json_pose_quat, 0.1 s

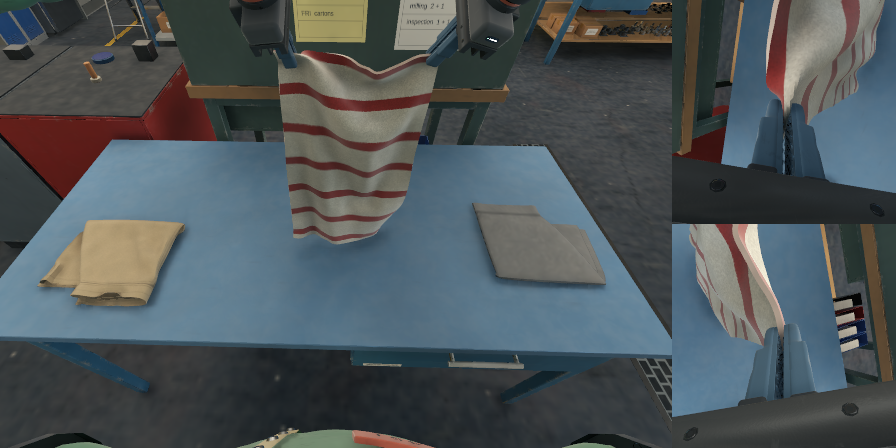R 660 -157 1311, 47 34 -81, 87 -1 50, 3. L 661 74 1308, 49 -15 -86, -87 2 -50, 4. Base. Head 0 50. Camera 139 0 1522, 64 0 -77, 0 -100 0
{"right": {"position": [0.660, -0.157, 1.311], "rotation": [0.062, 0.644, 0.701, 0.300], "gripper": 0.003}, "left": {"position": [0.661, 0.074, 1.308], "rotation": [0.132, -0.662, 0.701, -0.229], "gripper": 0.004}, "base": [0.000, 0.000, 0.000], "head": [0.001, 0.872]}

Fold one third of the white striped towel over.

{"right": {"position": [0.661, -0.158, 1.310], "rotation": [0.061, 0.644, 0.701, 0.299], "gripper": 0.000}, "left": {"position": [0.662, 0.073, 1.307], "rotation": [0.133, -0.662, 0.701, -0.231], "gripper": 0.000}}
